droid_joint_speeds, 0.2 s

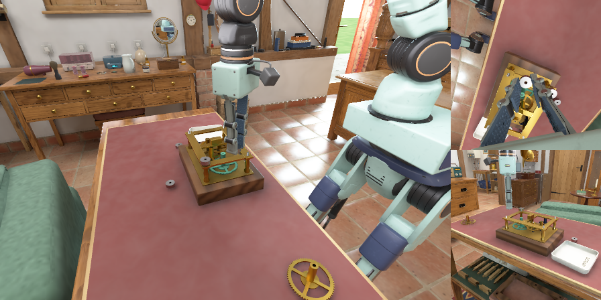R joints 27 25 26 108 -15 50 -121, 486 -45 160, 0 -1 -100, 78 62 -1, 22. Torso joints 374. Base. Camera 673 398 428, -29 -81 -52, -94 35 -1

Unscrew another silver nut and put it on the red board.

[-0.72, 0.45, -0.52, -0.86, 0.18, 0.30, 2.15, 0.89, 0.000, 0.000, 0.000, 0.00]
